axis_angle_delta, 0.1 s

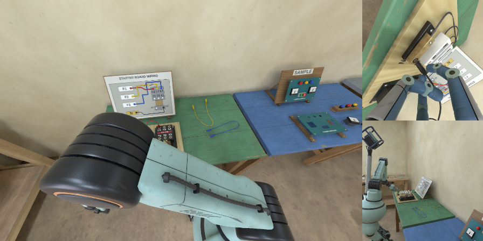R 345 376 81, 73 -16 -66, 67 3 74, 26, tips 0 28 102, 15 9 146, -15 8 147. Base. Head -20 53. Camera 42 185 718, 56 -20 -80, -34 -94 0

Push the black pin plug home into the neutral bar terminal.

position: 0.0 0.0 0.0; gripper: 2.3; thumb: 0.0 0.0 0.0; index: -0.7 -0.4 -0.2; middle: 0.7 -0.3 -0.3
base: 0.0 0.0 0.0
